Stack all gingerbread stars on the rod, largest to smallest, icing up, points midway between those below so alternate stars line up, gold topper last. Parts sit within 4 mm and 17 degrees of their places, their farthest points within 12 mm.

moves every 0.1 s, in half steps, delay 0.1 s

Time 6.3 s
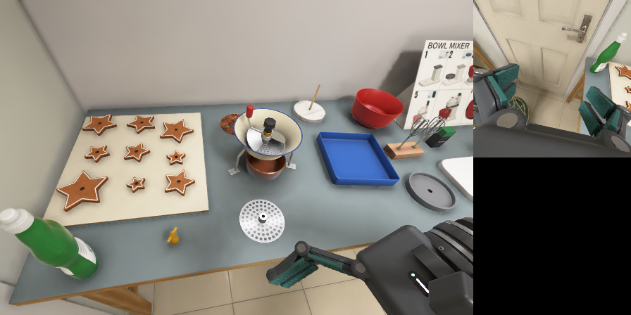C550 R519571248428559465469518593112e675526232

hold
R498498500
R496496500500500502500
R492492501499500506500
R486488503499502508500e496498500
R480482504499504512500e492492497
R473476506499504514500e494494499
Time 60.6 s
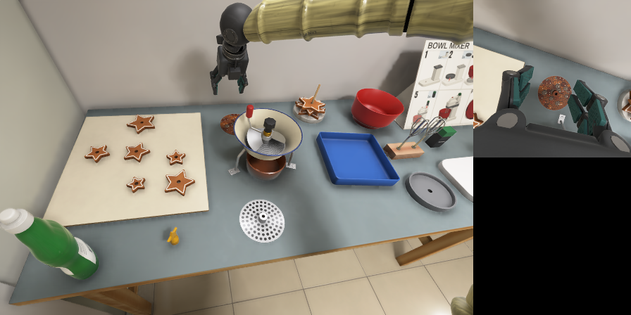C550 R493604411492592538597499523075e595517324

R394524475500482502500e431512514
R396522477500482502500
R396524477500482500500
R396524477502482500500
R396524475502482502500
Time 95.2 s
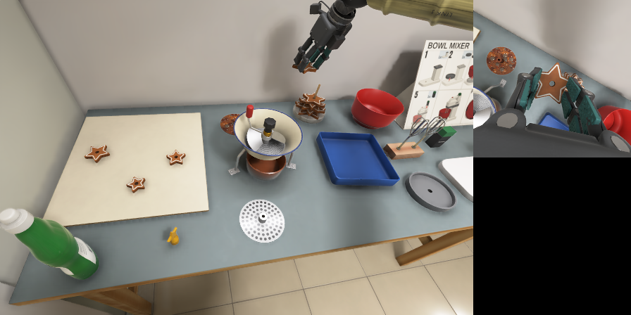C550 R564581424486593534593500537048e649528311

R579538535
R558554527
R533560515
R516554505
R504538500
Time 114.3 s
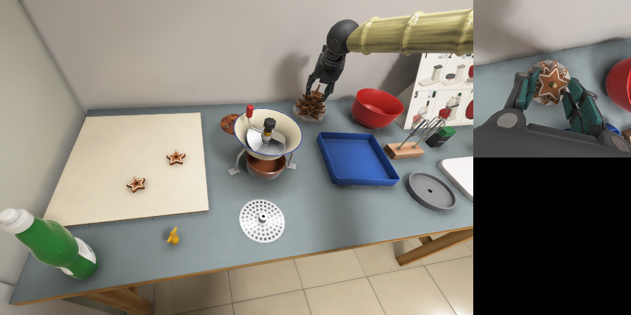C550 R580612432511593536596499470054e633519314

R498466500
R498436498500498500500
R496414496
R483400489500494500500
R466398479500490500500e492470473
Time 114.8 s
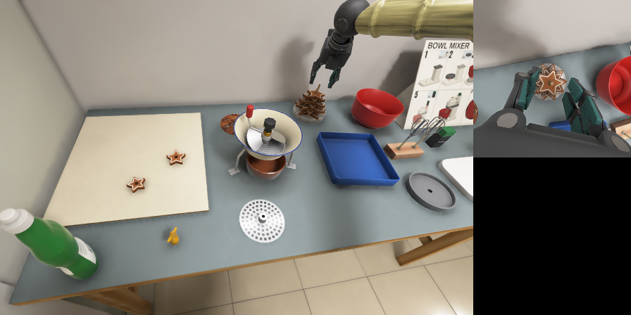C550 R579597431511593536596500472054e634517311

R445412467500488500500e482466472
R427430456500488500500
R414450449498490500500
R406468444498490500500
R402484444500488500500
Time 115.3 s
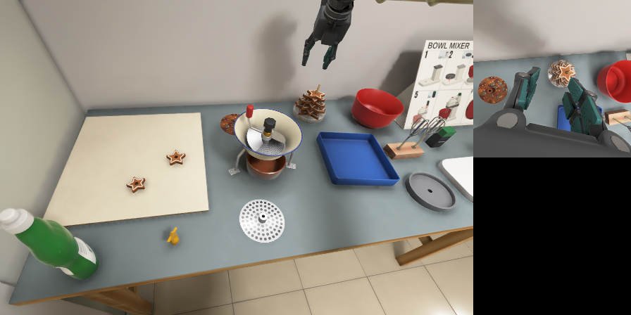C550 R561578420507593536598499482054e629508304

R403492442500488500500
R403496442498488500500
R403500442498488502500e458476493
R401502441498488502500e456478492
R403500442498488500500
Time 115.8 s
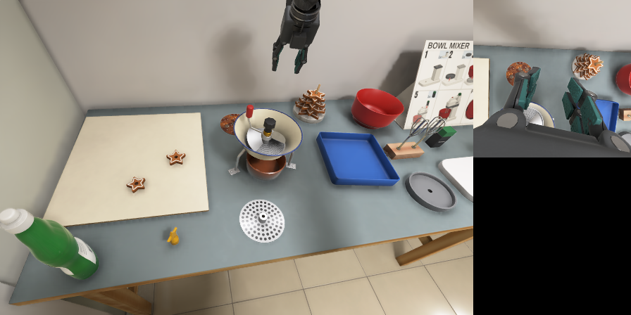C550 R535577404503593536600499493054e619501301

R403500442498488502500
R403500442500488502500
R403502442500490500500
R401502441498490500500
R401506441498488502500
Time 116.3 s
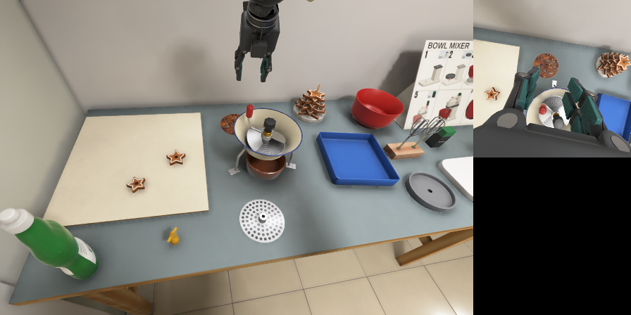C550 R508577388500593536600499504054e606496299

R405510442498488502500e444488495
R407518442500488502500
R405526442500488502500
R408538446498488500500
R414548451498488500500
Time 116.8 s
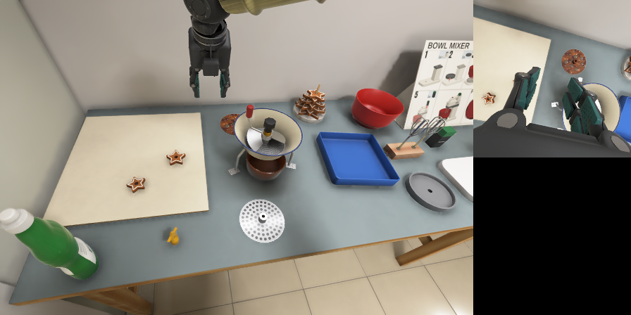C550 R480583370495594535599499516054e585494298

R422562453500492502500
R429574456500496502500e429506504
R441588463e427510506
R452594474e431516510
R467596481e441520513
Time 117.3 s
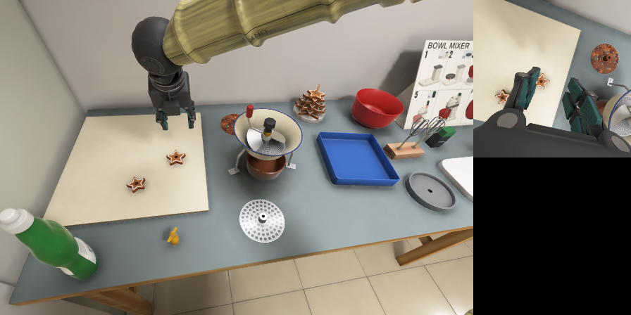C550 R463602360494594534598499520054e569495300

R481590488e451520514
R491576493e463518513
R494558496e471514510
R498538498
R500522498
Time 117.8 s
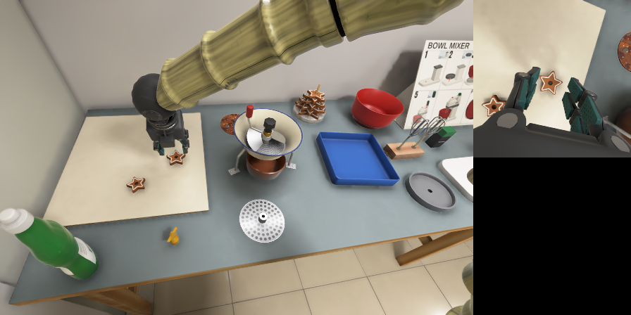C550 R459623358494594534598500520054e556500303

hold
R500502500
hold
R500500500
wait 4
R502500500
hold
hold
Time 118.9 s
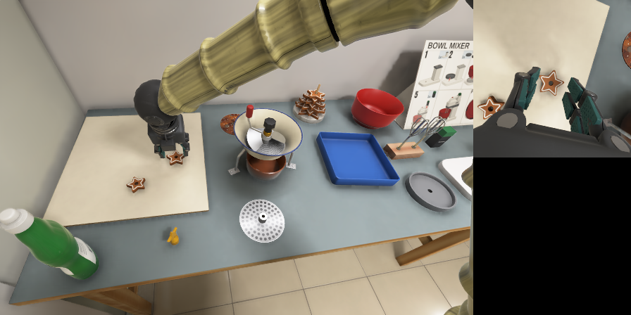C550 R459625358493594534598500520054e555501304

hold
R500508500500498500500
R500516500
R500526500
R500532500
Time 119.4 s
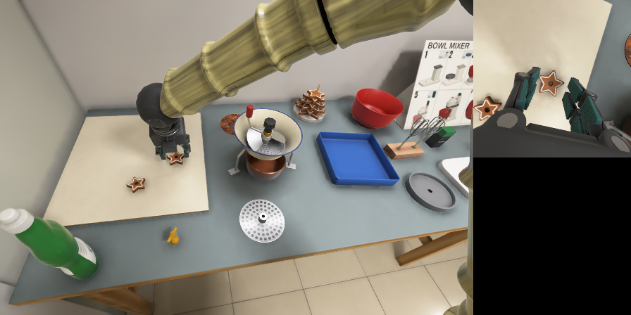C550 R459628358493594534598500521054e555502304

R500528500
R500518500
R502508500
hold
hold
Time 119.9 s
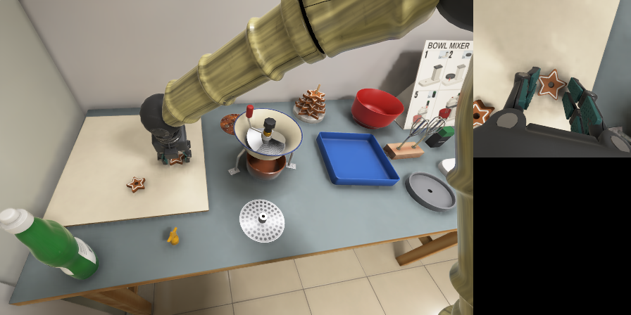C550 R460633358493594534598500521054e552504305

hold
R500500500500500500483
hold
hold
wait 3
R500486498
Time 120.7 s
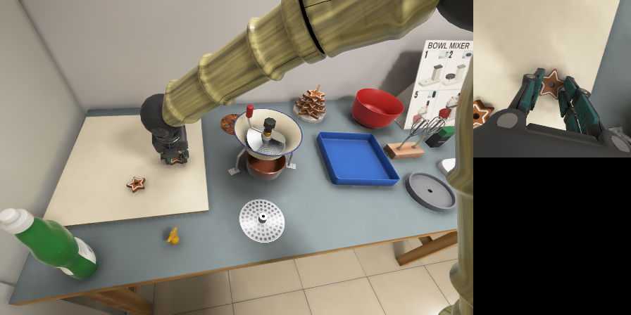C550 R460633358493594534598500521038e552504305

R500468500
R502442500
R504418502
R513402507500498500500e552474482
R523398512
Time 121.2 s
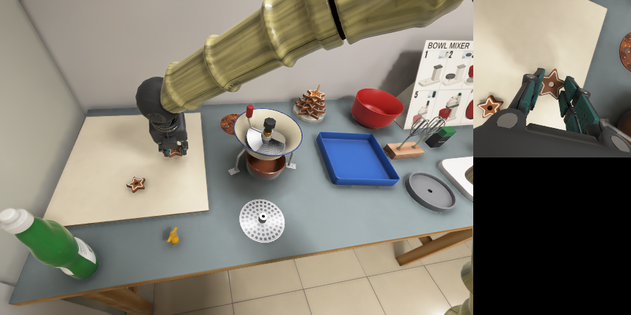C550 R460621358493594534598500521038e558501304

R533400519500498500500
R546406528500498500500
R557416535500498500500
R567424540500498500500
R575436544500498498500
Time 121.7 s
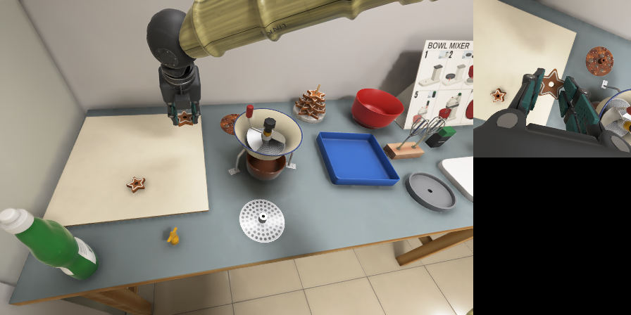C550 R470595365492594534597500523038e578496301

R580448549500496498500
R586460551e576508500
R590466554500498500500e574510500
R590472554
R592480554500498498500
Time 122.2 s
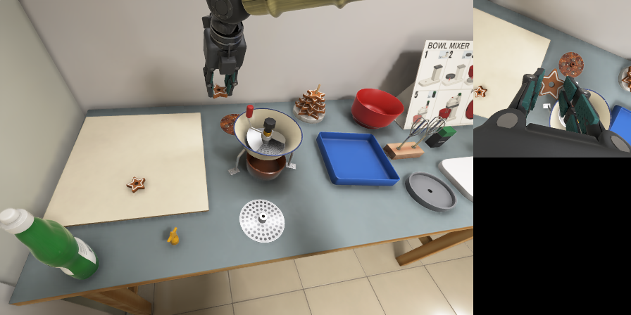C550 R495580380491594533597500526038e604498302

R592488556
R592492556500498500500
R594494556
R594494554500498498500
R594494554500498498500
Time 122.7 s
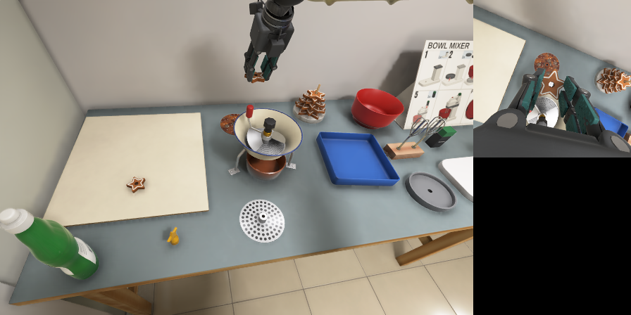C550 R518578394490594533596500528038e620505304

R592494556e554526503
R592494554502498500500e550526502
R592492554
R592494554500498498500
R594496556500498498500
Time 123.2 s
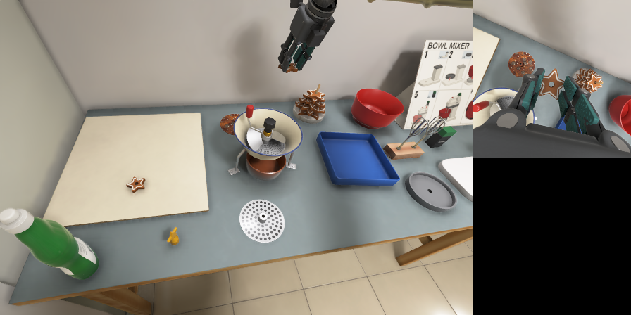C550 R547576411489594533595500530038e638515306

R594504556500498498500
R592512554
R586526551502498500500
R580540549
R565556540
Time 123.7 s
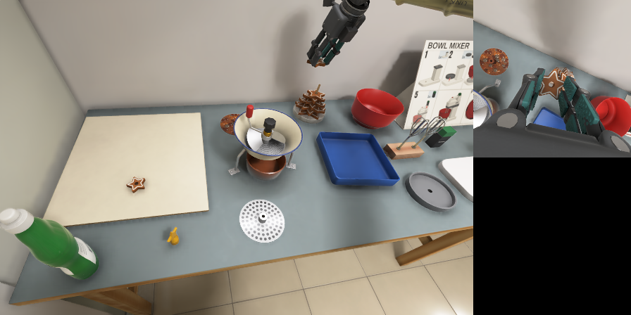C550 R571580426488594533595500532038e649526309

R546566526500500498500
R525562514
R510550505e506514504
R502534500e502506502
R500520498e502504502
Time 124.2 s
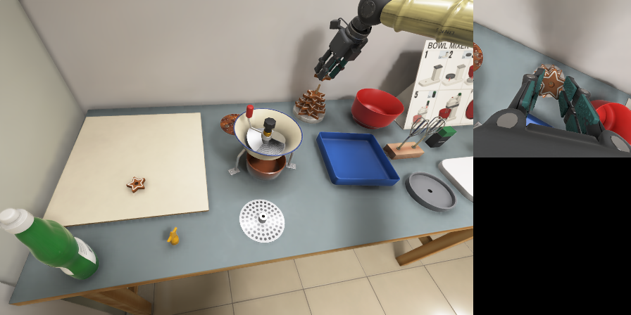C550 R581595432489594533595500532038e652532312

R498508498
hold
hold
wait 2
R498498500
hold
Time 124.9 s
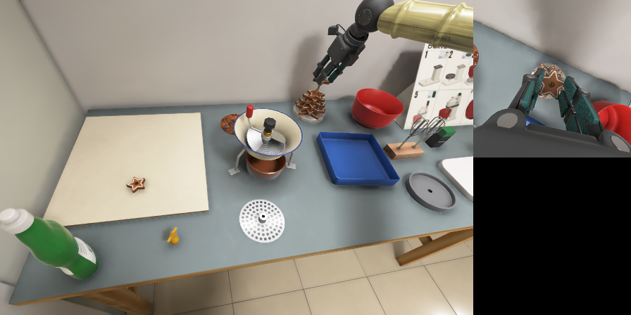C550 R581597432489594533595500532038e652533312

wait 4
R498498498
hold
hold
R500504498
R502510498
R502516498
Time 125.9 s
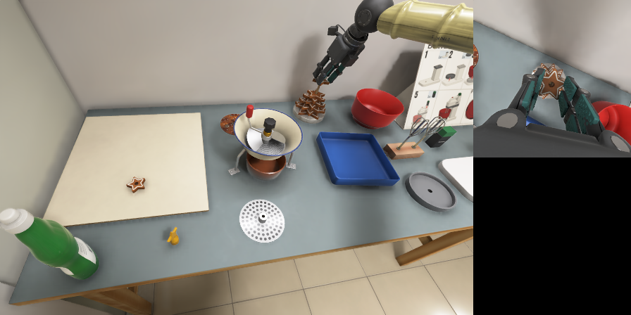C550 R581598432489594533595500532038e653533312

R502518500
R500510500
hold
hold
hold
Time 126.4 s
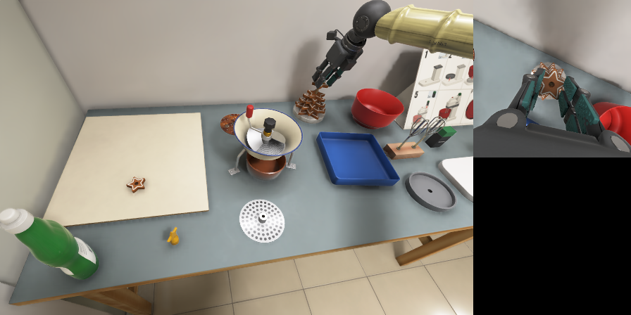C550 R581601432489594533595500532038e653534313

hold
R500510498
R500520498
R498530500
R498532500
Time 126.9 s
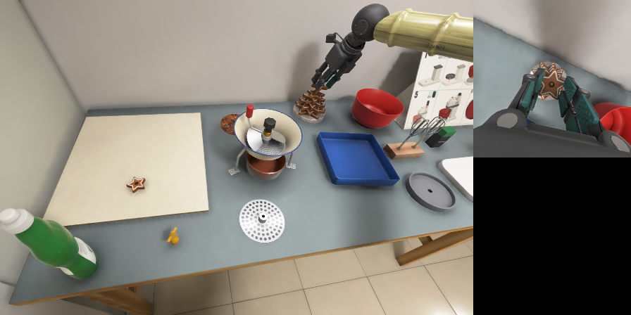C550 R581605432489594533595500532038e653535313

R498528498
R498518498500500500511
hold
hold
hold
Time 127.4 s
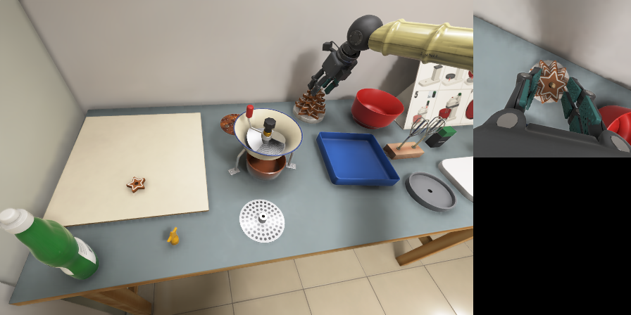C550 R581610432489594533595500532049e654537314

hold
hold
R500486498
R498468498
R494444496
R487428491500498500500
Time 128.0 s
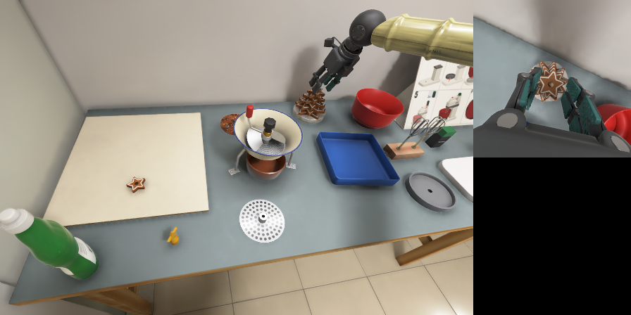C550 R581605432489594533595500532049e654536313

R462426475500496500500
R437436457500496500500
R420454445e473456484
R413466440500496500500e469456485
R409476438
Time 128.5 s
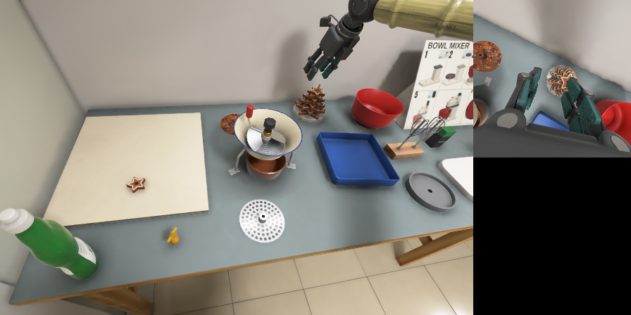C550 R567589422488594533594500535049e650527309

R409480438500496500500
R409482438500496500500
R409482438498496500500
R409480438498494502500
R409480438
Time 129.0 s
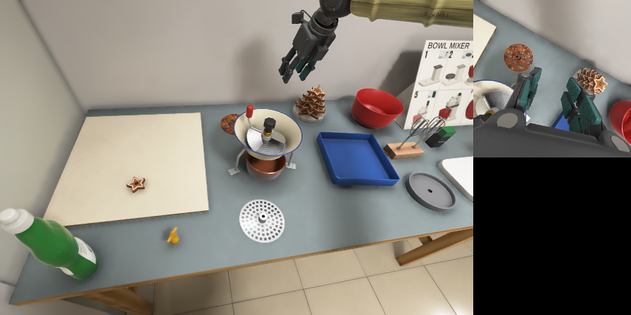C550 R542584405487594532592499538049e640517306

R409482438500496500500
R409482438500496500500
R407480436500494502500
R411480438e447466488
R411482438500496500500
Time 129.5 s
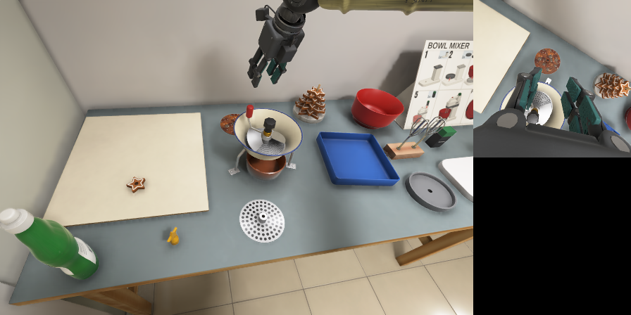C550 R518579388486594532591500542049e627508304

R407482438500496500500
R407482438498496502500
R411482438498496502500
R413484438500494500500
R409484438
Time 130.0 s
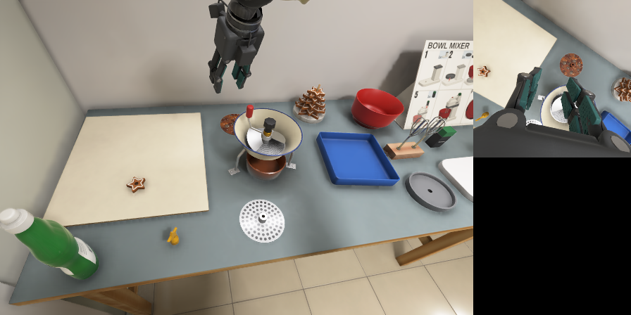C550 R491574369485594531589499546049e607498300

R407490436500496502500e431476484
R409498438500496502500e429478484
R411508438500496500500e427484488
R409516438500494500500e426488492
R411526440e426492492
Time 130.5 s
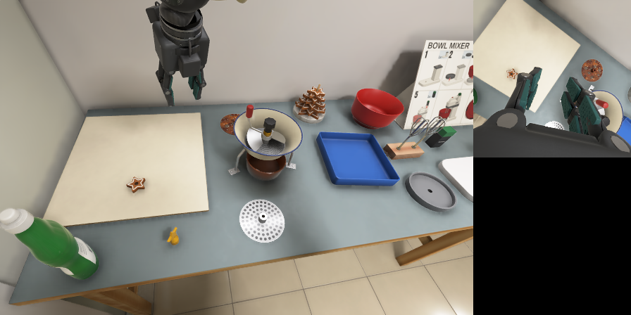C550 R468574353484594531587499549049e591493297

R415534441500496502500e424496492
R420550445e424500494
R426562450498498502500e424504496
R437576457
R449588464500498500500
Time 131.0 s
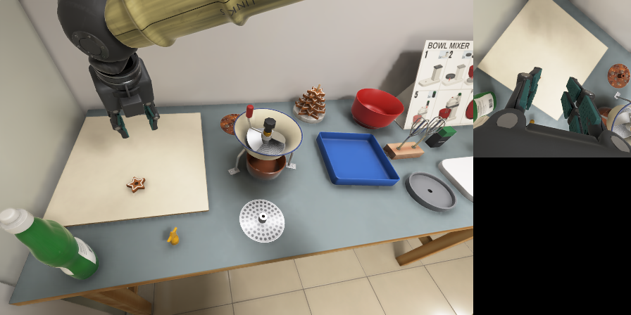C550 R447587338483594530586500551049e569492294

R460596473
R468600479
R479596486e442518501
R489588491
R494572496
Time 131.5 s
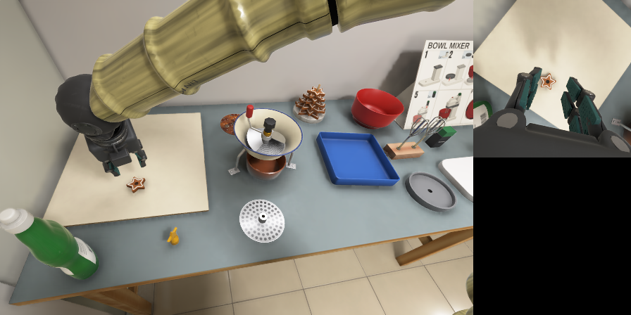C550 R438614332483594530586499551049e550497295

R498556498
R500538500
R500520498
R500508498
hold
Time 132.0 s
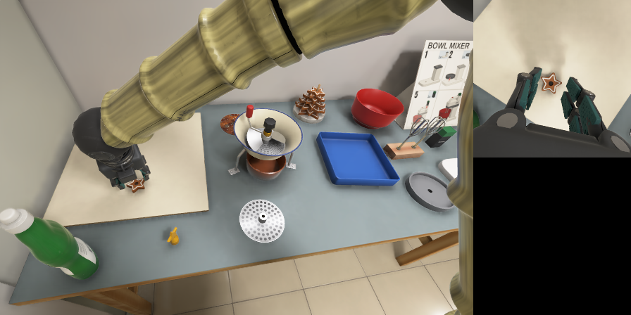C550 R437625331483594530586499551049e543500296

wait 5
R500500500
hold
hold
R500508500
R500514500
R500524502
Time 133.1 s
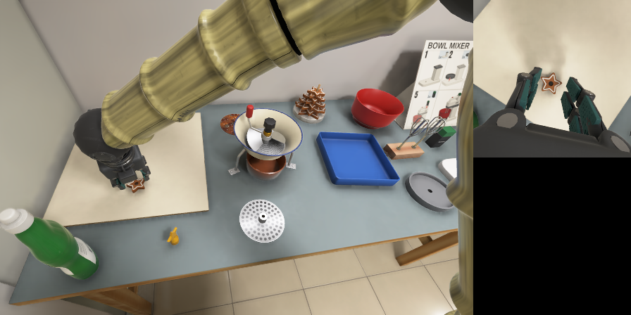C550 R437626331483594530586500551049e543500296

R502532502
R502528500
R500518498
R500508498
hold
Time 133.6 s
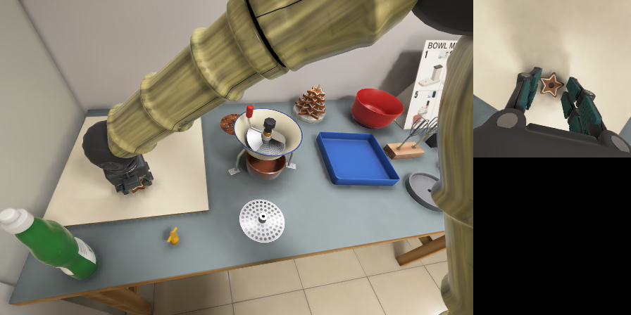C550 R437632332483594530586500551049e539502297

hold
R500500500500500500482
hold
hold
hold
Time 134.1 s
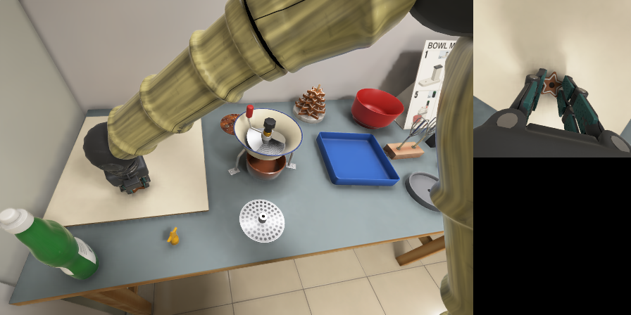C550 R437633332483594530586500551032e539502297

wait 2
R500486500
R500466500e515486491
R502438500500504500500
R506414502500510500500
R515400509500514500500
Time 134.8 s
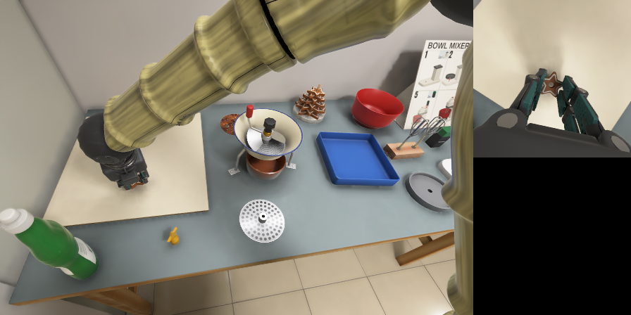C550 R437626332483594530586500550032e542500295

R525394516500514500500
R536398525500514500500
R547404534500514500500e563476485
R559416541500514500500e567478488
R570426548500514500500e569484494
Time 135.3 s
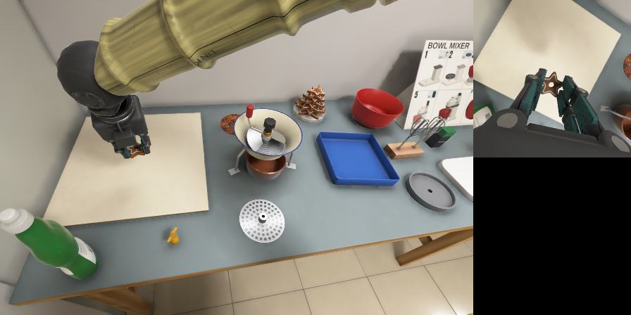C550 R445598338487594532592500539032e558492291

R578440555500514500500e568488498
R582450557500514500500e568492498
R585462559500514498500
R589470562500514498500
R591478564500514498500
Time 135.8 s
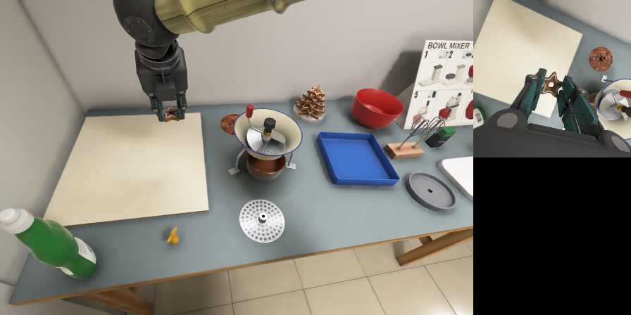C550 R469581354491594533597500525032e582489292

R593484564500514500500
R591490564500514500500e556504503
R593494564500516498500
R591494564502516498500
R591496564502514498500
